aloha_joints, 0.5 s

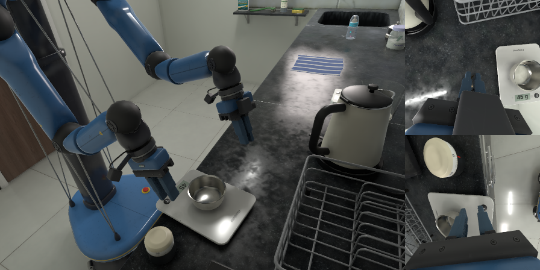R joints 5 22 103 2 -104 -94, 611 -257 59, 36 0 -93, -93 0 -36, 26. L joints -20 49 64 1 -88 -3, 733 -30 110, 38 -16 -91, -40 -92 0, 10. Torso joints 595. Camera 944 -620 571, -42 70 -58, 88 46 -8
[-0.352, 0.849, 1.112, 0.023, -1.534, -0.055, 0.10, 0.089, 0.381, 1.799, 0.030, -1.811, -1.644, 0.28, 0.595]

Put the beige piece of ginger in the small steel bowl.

[-0.551, 0.909, 0.981, 0.006, -1.456, -0.013, 0.08, 0.254, 0.398, 1.944, 0.004, -1.893, -1.679, 0.28, 0.596]
